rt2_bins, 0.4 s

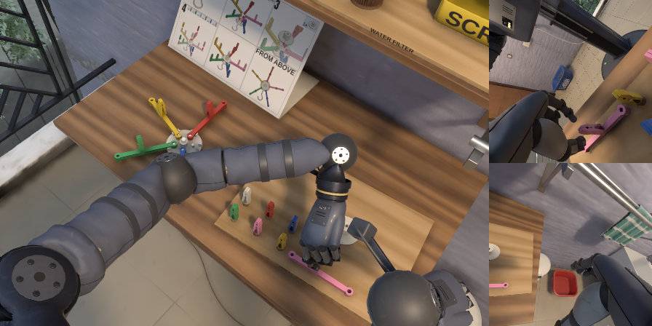R 561 29 282, 0 0 -100, 100 0 0, 96, tips 15 -12 123, 21 106 124, 4 106 125, -13 107 122, -28 104 102. L 547 201 95, 19 -40 -90, 86 52 -5, 11, tips 21 -26 125, 21 -67 126, 6 -38 69, -10 -40 66, -21 -39 60. Camera 226 -43 957, 26 49 -83, 91 -40 4

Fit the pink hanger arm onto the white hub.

0 128 128 128 128 128 128 0 128 128 128 128 128 128 128 128 128 128 128 128 128 128 128 128 128 110 128 128 128 225 128 128 128 128 128 128 128 128 128 128 128 128 128 128 128
